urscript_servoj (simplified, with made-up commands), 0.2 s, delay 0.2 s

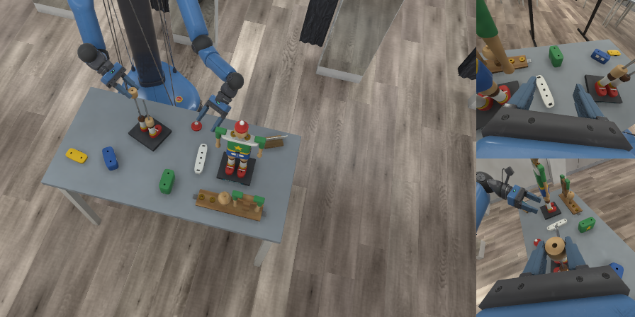R joints -1 18 130 36 -99 157, 556 -75 325, 57 60 -56, 72 -69 0, 38. L joints 15 33 77 52 -86 118, 707 204 207, 47 -68 -56, -82 -57 0, 74. Torso joints 593. Base. Camera 1575 38 1637, -42 16 -89, 26 97 5
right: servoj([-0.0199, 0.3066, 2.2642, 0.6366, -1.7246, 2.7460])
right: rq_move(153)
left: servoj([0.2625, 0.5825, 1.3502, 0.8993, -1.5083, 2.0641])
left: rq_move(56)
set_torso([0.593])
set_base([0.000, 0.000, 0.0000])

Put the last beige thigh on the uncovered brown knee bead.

right: servoj([-0.0201, 0.1979, 2.2089, 0.6280, -1.5925, 2.6494])
right: rq_move(179)
left: servoj([0.2625, 0.5833, 1.3482, 0.8994, -1.5077, 2.0634])
